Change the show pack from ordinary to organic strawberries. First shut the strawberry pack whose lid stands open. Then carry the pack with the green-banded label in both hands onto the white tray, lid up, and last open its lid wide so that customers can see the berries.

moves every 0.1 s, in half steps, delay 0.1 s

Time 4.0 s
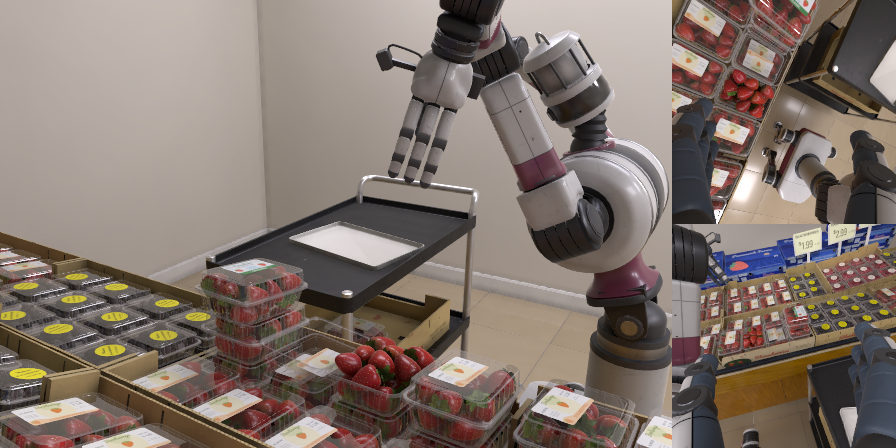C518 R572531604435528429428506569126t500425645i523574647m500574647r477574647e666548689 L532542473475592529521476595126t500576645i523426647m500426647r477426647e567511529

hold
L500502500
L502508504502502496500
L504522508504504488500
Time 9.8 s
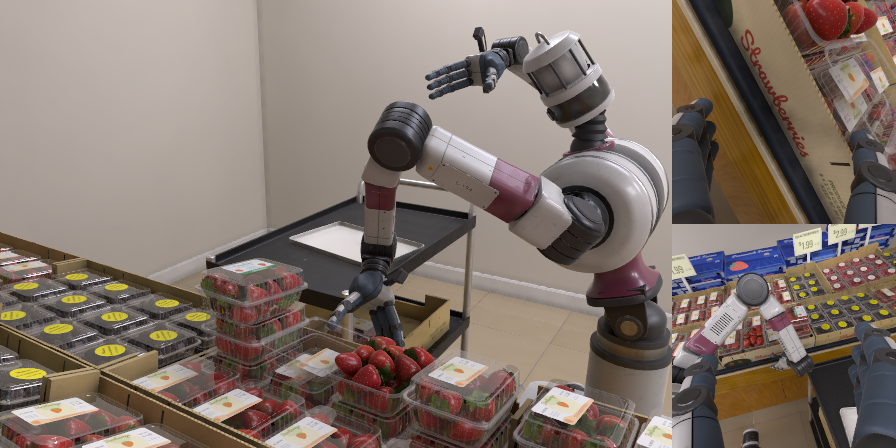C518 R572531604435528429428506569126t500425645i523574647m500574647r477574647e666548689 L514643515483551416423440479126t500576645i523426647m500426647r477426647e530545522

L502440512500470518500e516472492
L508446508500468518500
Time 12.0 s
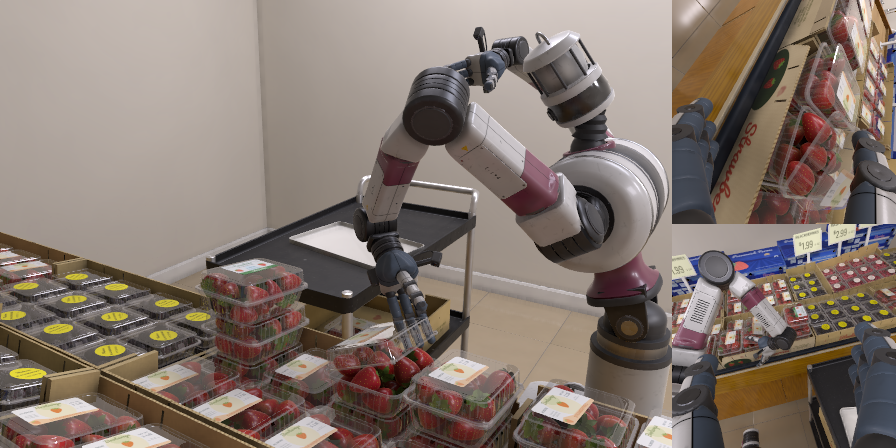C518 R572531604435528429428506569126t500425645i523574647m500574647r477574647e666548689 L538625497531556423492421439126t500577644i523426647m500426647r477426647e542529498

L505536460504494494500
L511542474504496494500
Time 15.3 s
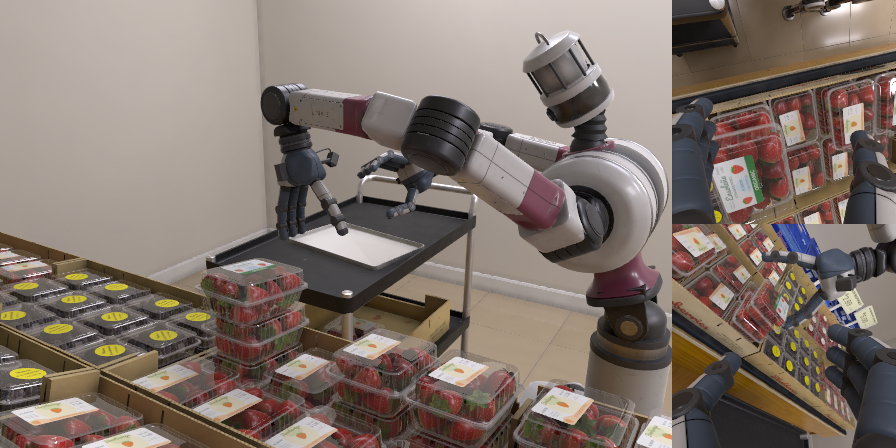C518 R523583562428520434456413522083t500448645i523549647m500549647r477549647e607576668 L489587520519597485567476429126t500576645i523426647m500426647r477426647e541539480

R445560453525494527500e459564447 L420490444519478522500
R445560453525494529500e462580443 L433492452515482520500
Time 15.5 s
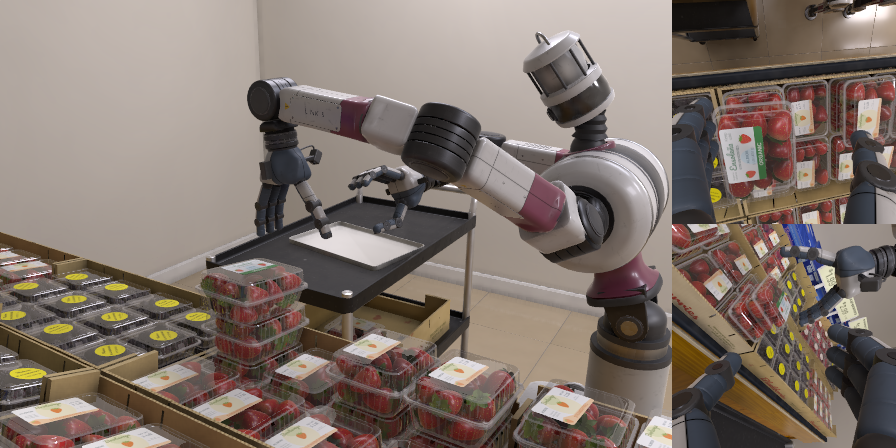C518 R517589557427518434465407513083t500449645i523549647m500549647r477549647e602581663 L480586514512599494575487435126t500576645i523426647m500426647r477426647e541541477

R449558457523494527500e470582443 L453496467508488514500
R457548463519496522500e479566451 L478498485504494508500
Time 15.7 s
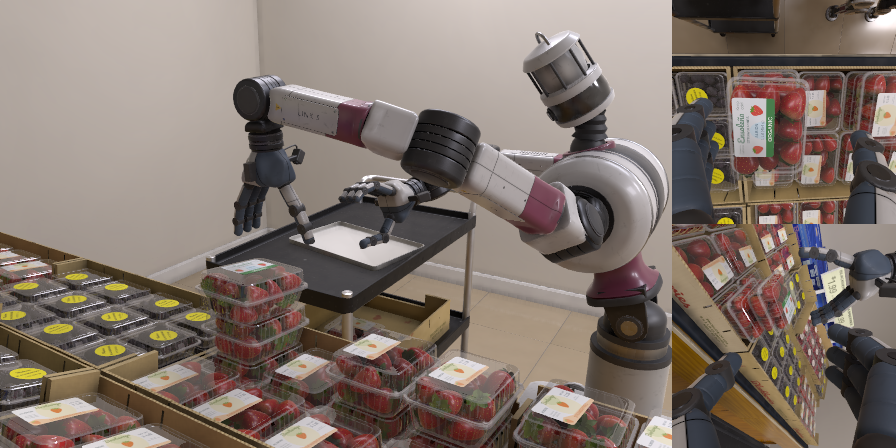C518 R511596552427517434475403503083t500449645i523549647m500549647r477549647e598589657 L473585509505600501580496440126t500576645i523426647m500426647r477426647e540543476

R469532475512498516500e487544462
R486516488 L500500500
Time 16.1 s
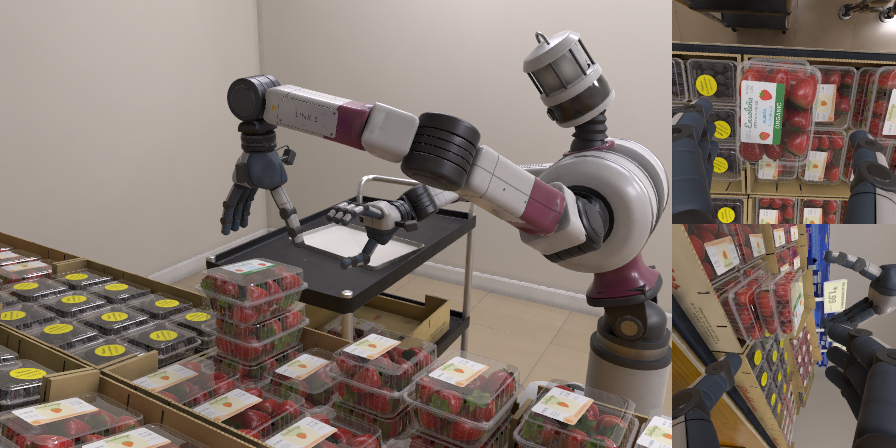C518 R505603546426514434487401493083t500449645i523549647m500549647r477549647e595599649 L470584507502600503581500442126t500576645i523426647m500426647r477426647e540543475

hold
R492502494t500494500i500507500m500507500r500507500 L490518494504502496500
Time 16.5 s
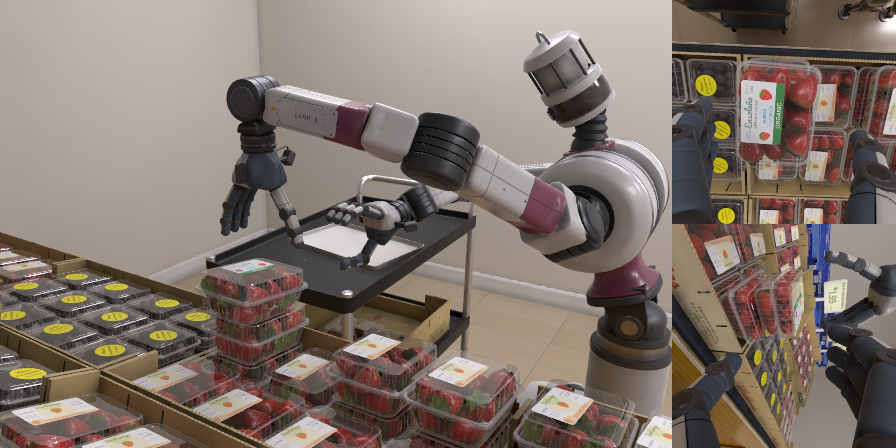C518 R504603545426515434487401492084t500448645i523550647m500550647r477550647e594598648 L469585507503600504581500441126t500576645i523426647m500426647r477426647e540544475

R469508473 L471566481514502490500
R469504471498502500500 L484554488510502492500
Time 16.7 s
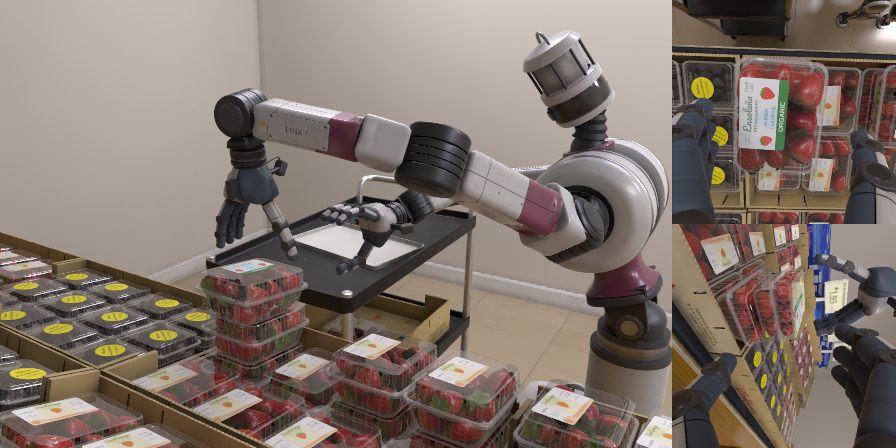C518 R501604543426515434487401492097t500442645i523557647m500557647r477557647e593600644 L466592505507599509581500441126t500576645i523426647m500426647r477426647e537548476

R471504473 L494540496
R475504477500502500500 L500528502502500500500
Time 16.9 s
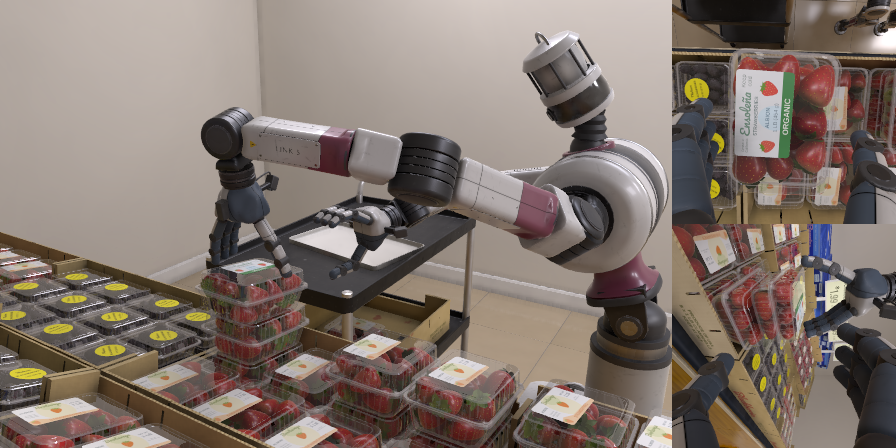C518 R498604540426514435487401493099t500441645i523558647m500558647r477558647e591600640 L464598504510599513580499440126t500576645i523426647m500426647r477426647e535551477

R480504483 L502522504
R488502490
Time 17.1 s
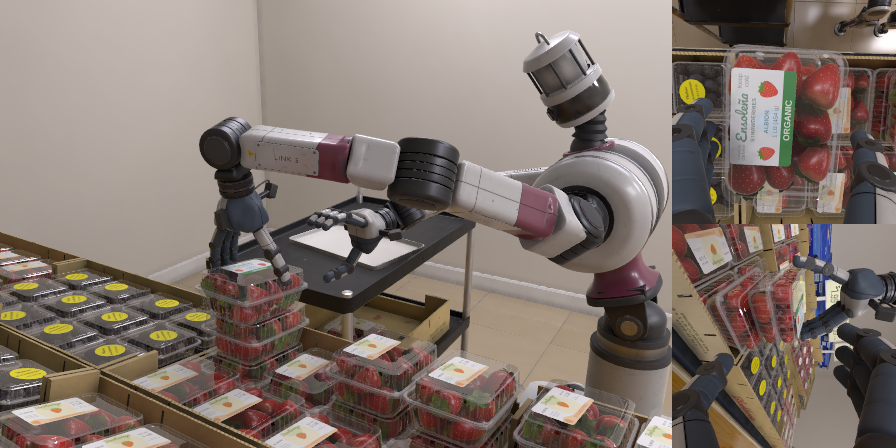C518 R495605537425514435487401493100t500440645i523558647m500558647r477558647e590600636 L464601504511599513580499440126t500576645i523426647m500426647r477426647e535552476

R498502496
L500500500
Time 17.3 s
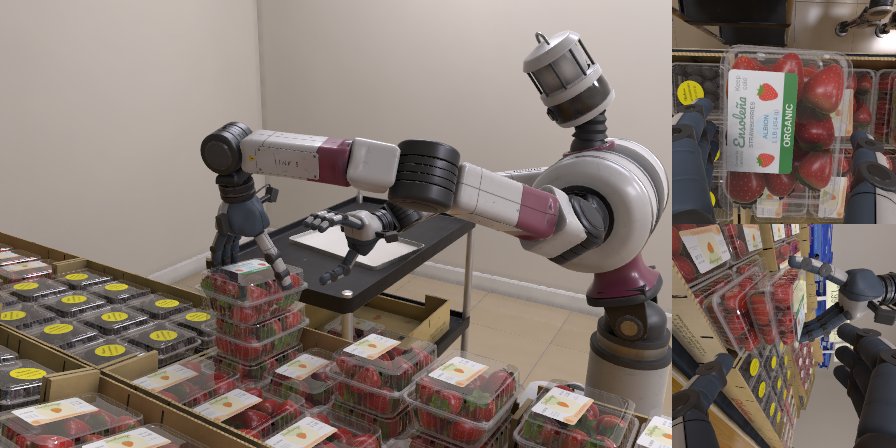C518 R494605536425514435487401493100t500440645i523558647m500558647r477558647e589600634 L464603504511598514580500440126t500576645i523426647m500426647r477426647e535553476

R500500500
Lt500496500i500504500m500504500r500504500
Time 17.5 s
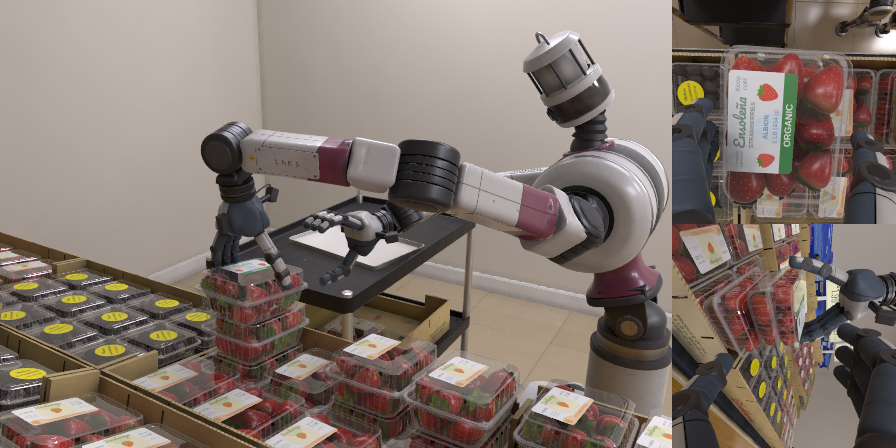C518 R494605536425514435487401493100t500440645i523558647m500558647r477558647e589600634 L464603504510599514580500440126t500576645i523426647m500426647r477426647e535553476

Lt500495500i500505500m500505500r500505500
Li500505500m500505500r500505500
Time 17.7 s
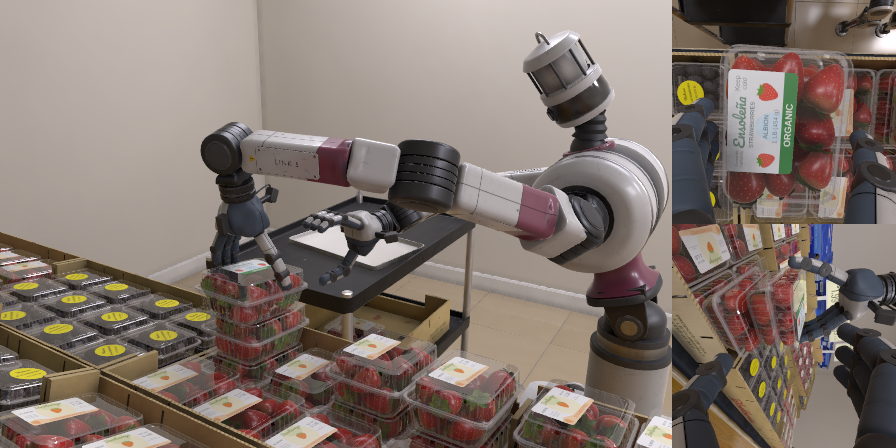C518 R494605536425514435487401493100t500440645i523558647m500558647r477558647e589600634 L464603504511599514580500440126t500574645i523428647m500428647r477428647e535553476

Lt500496500i500504500m500504500r500504500
Lt500496500i500505500m500505500r500505500
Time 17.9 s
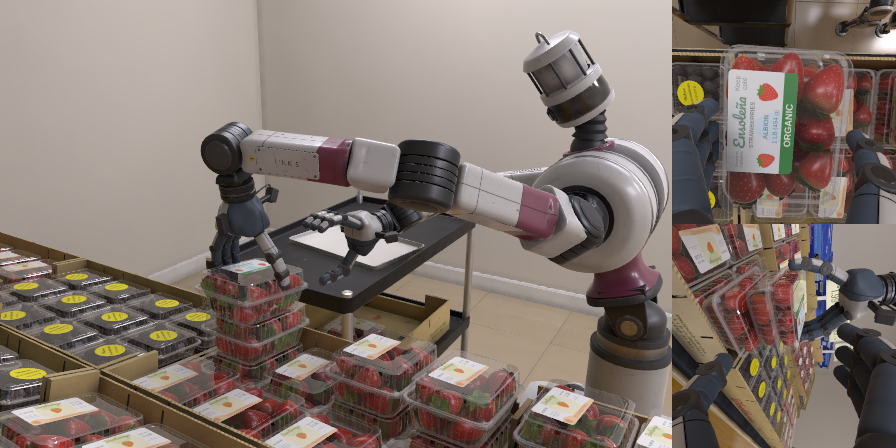C518 R494605536425514435487401493100t500440645i523558647m500558647r477558647e589600634 L464603504510599514580500440121t500571645i523432647m500432647r477431647e535553476

Lr500500499
Li500499500m500499500r500499500
Lt500492502i500503501m500504501r500505501
Lt500482504i500509502m500510502r500511502
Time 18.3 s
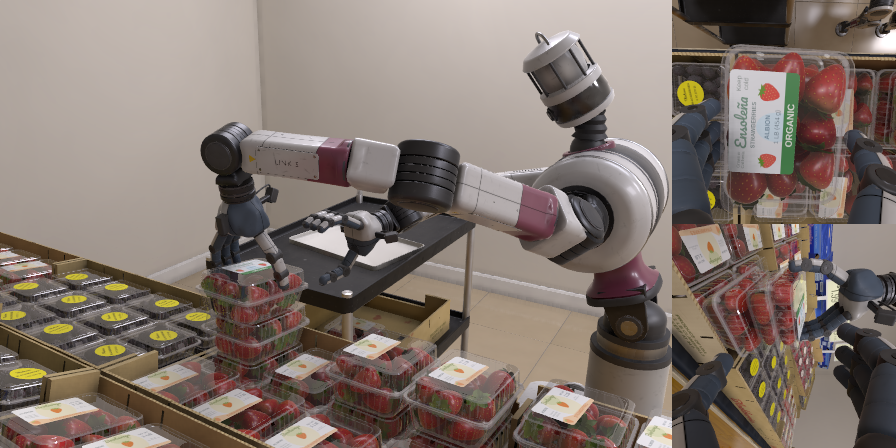C518 R494605536425514435487401493100t500440645i523558647m500558647r477558647e589600634 L464603504511599514580500440118t500568645i523433647m500433647r477432646e535553476

Lt500474504i500516503m500516503r500515503
Li500514503
Lt500473503i500515503m500515503r500515503
Li500515502
Lm500515502
hold
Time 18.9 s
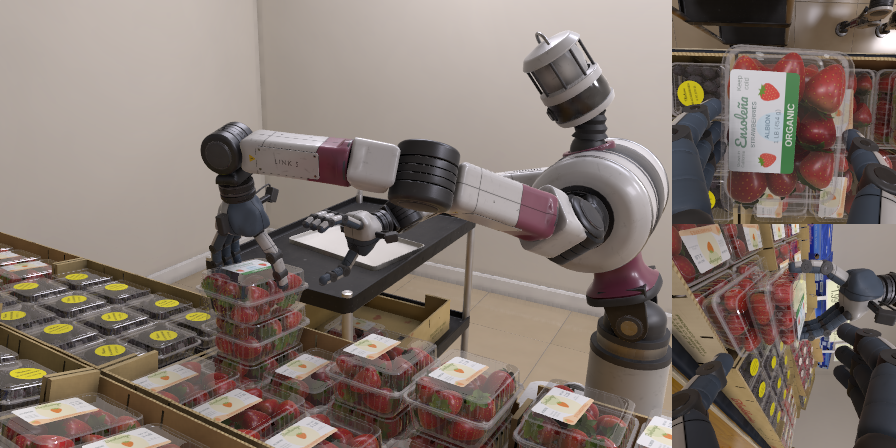C518 R494605536425514435487401493100t500440645i523558647m500558647r477558647e589600634 L464603504511599514580500440114t500567646i523435647m500435647r477434647e535553476

hold
Rt500506500i500495500m500495500r500495500 L502490500500498500500
L504482502500492502500
Ri500495500m500495500r500495500 L512480512502480504500
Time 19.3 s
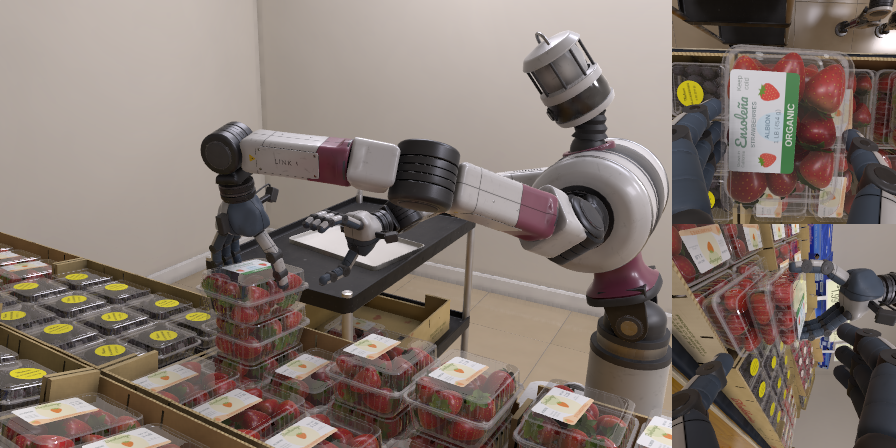C518 R494605536425515435487401493099t500441645i523557647m500557647r477557647e589600634 L464602504511599513581499441114t500567646i523435647m500435647r477434647e535553476

Ri500495500m500495500r500495500 L525482523504470504500e519496465
Ri500495500m500495500r500495500 L533486531504464504500e525510453
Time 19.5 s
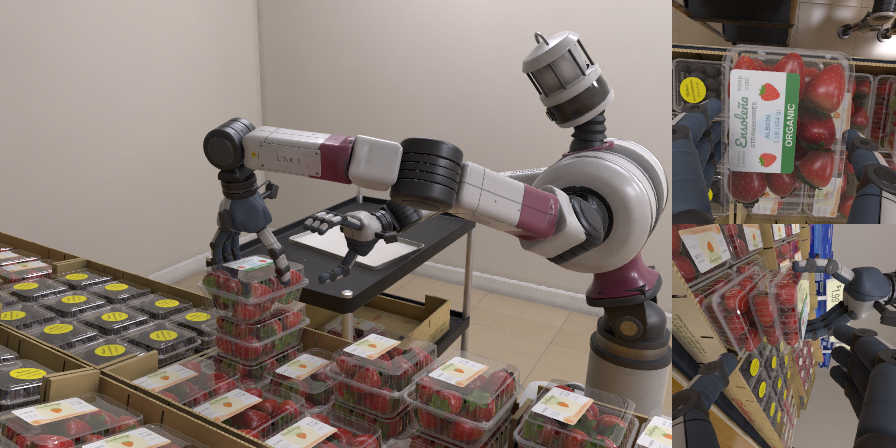C518 R494605536425515435487401493091t500445645i523553647m500553647r477553647e589600634 L465601505509599514584501446114t500567646i523435647m500435647r477435647e536552474

Rt500502500i500495500m500495500r500495500 L537492537504462504500e521522451
Rt500503500i500495500m500495500r500495500 L537496537504462504500e515532456
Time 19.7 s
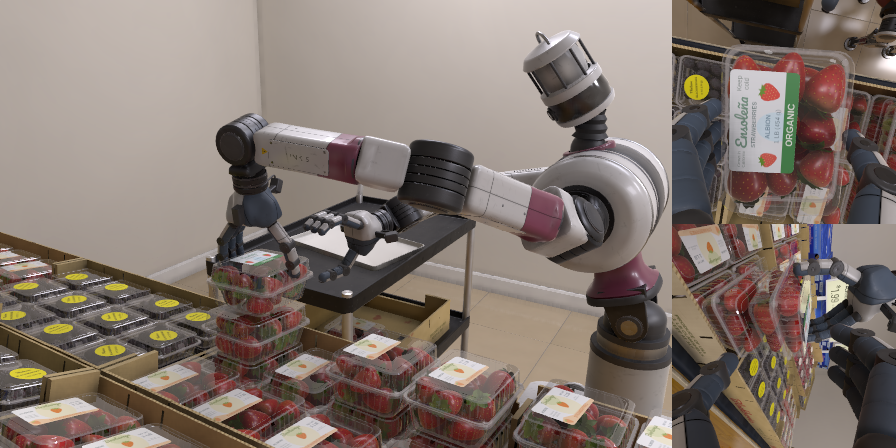C518 R494605536425514435487401493088t500445645i523551646m500551646r477551646e589600634 L469599508505598517591503458114t500567646i523435647m500435647r477435647e539552469

Rt500504500i500495500m500495500r500495500 L535496535504464504500e513534462
Rt500504500i500495500m500495500r500495500 L531496527504466504500e509532470
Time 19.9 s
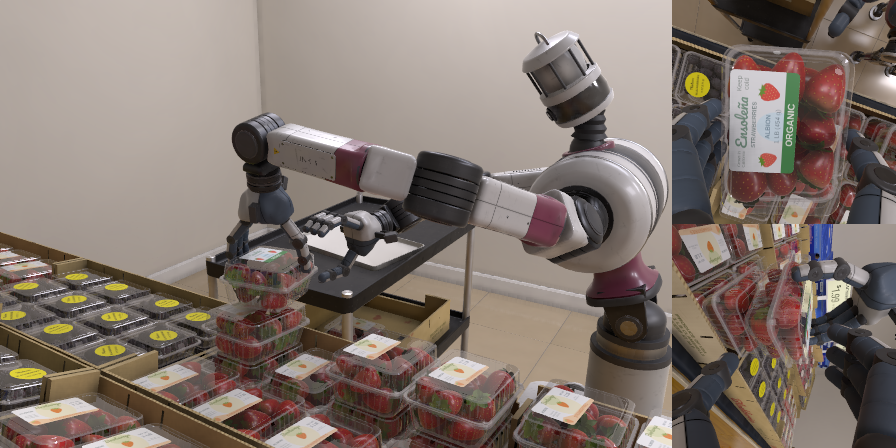C518 R494605536425515435487401493084t500446645i523548646m500548646r477548646e589600634 L472599512501598518596505471114t500567646i523435647m500435647r477435647e541556464

Rt500504500i500495500m500495500r500495500 L521496519504472502500e505526480
Rt500504500i500495500m500495500r500495500 L510498510502484500500
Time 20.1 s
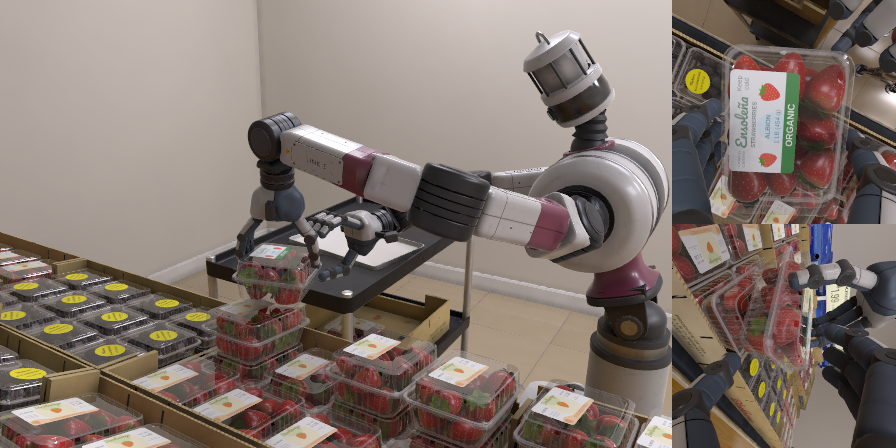C518 R494605536425514435487401493079t500448645i523545646m500545646r477545646e589600634 L476599516496598519598507484114t500567646i523435647m500435647r477435647e542559460

Rt500504500i500495500m500495500r500495500 L504498504
Rt500505500i500495500m500495500r500495500
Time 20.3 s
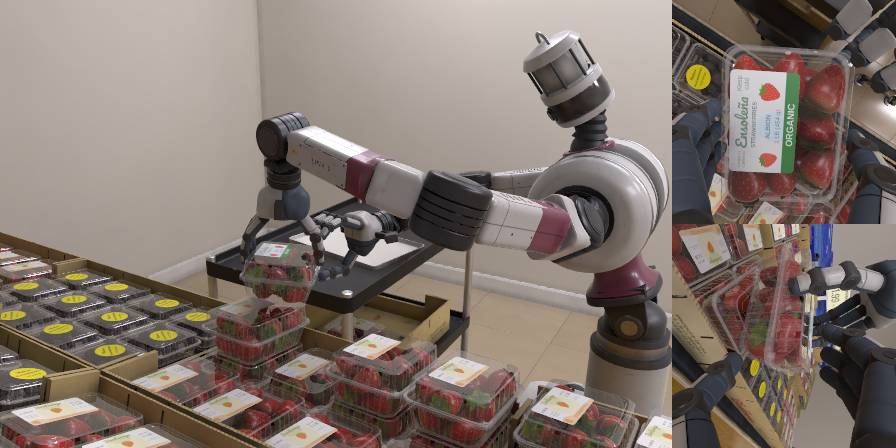C518 R494605536425515435487401493075t500450645i523542646m500542646r477542646e589600634 L477599517495598520599507491114t500567646i523435647m500435647r477435647e542561459

Ri500495500m500495500r500495500
Rt500504500i500495500m500495500r500495500
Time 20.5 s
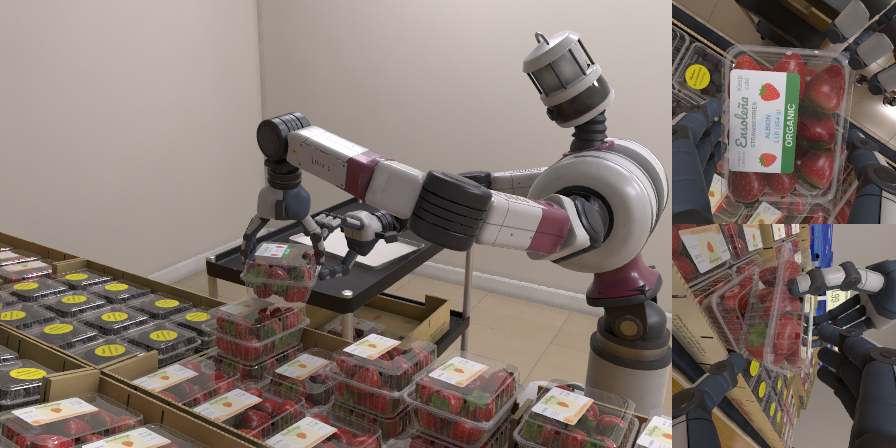C518 R494605536425515435487401493070t500452645i523540646m500540646r477540646e589600634 L477599517495598520599507491114t500567646i523435647m500435647r477435647e542561459

Rt500504500i500495500m500495500r500495500
Rt500504500i500495500m500495500r500495500
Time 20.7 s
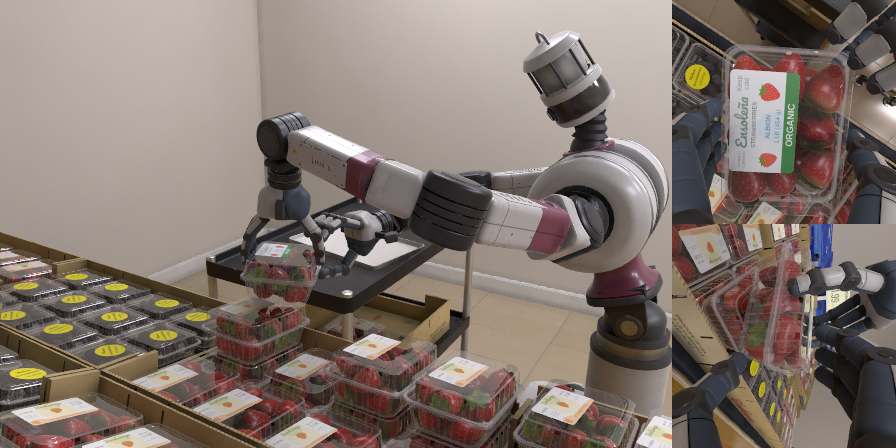C518 R494605536425515435487401493065t500454645i523537646m500537646r477537646e589600634 L477599517495598520599507491114t500567646i523435647m500435647r477435647e542561459

Rt500505500i500495500m500495500r500495500
Rt500505500i500495500m500495500r500495500
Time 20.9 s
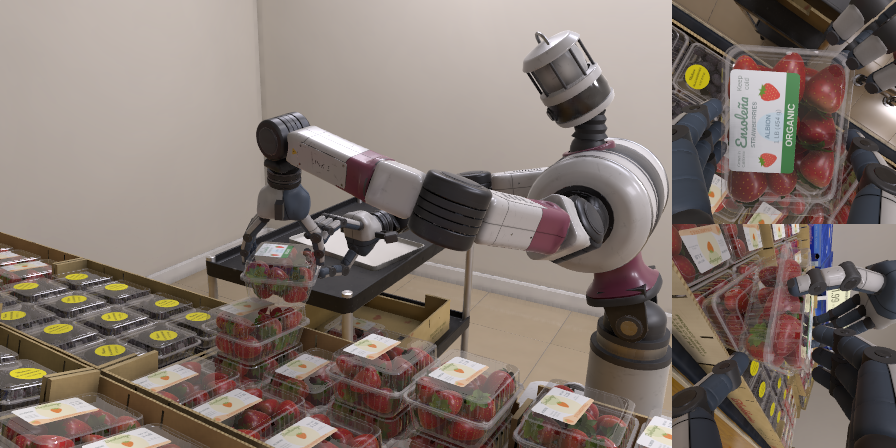C518 R494605536425515435487401493060t500457645i523534647m500534647r477534646e589600634 L477599517495598520599507491114t500567646i523435647m500435647r477435647e542561459

Rt500505500i500495500m500495500r500495500
Rt500505500i500495500m500495500r500495500
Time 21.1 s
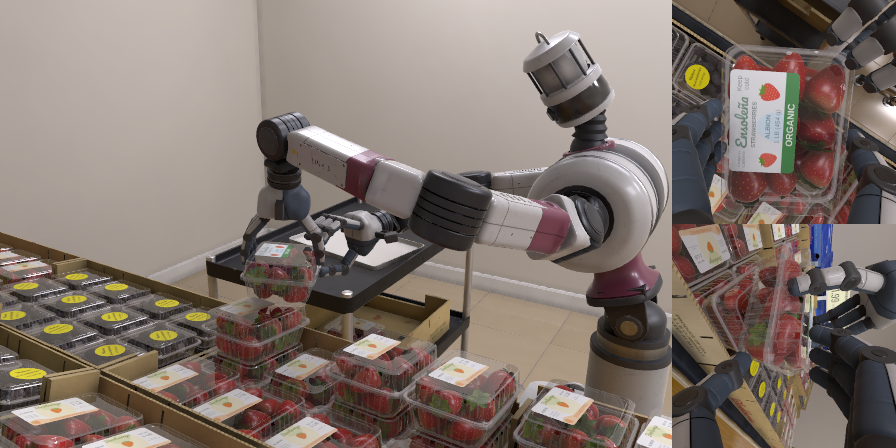C518 R494605536425515435487401493055t500459645i523532647m500532647r477532647e589600634 L477599517495598520599507491114t500567646i523435647m500435647r477435647e542561459

Rt500505500i500495500m500495500r500495500
Rt500505500i500495500m500495500r500495500
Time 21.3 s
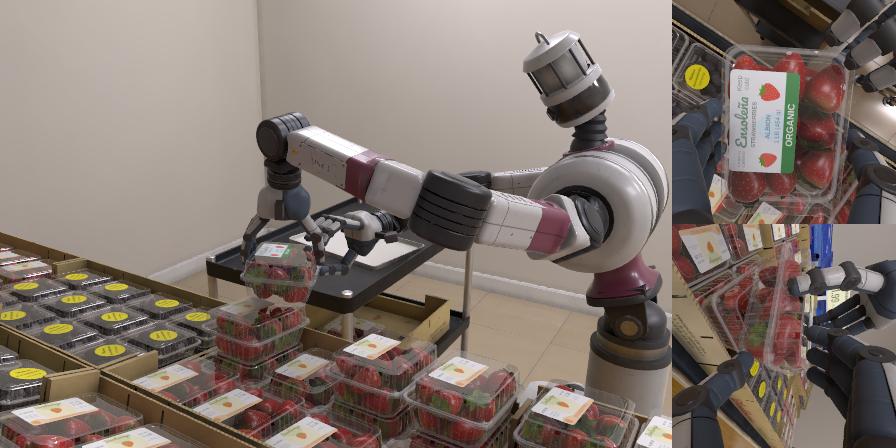C518 R494605536425515435487401493050t500462645i523529647m500529647r477529647e589600634 L477599517495598520599507491114t500567646i523435647m500435647r477435647e542561459

Rt500505500i500495500m500495500r500495500
Rt500506500i500495500m500495500r500495500
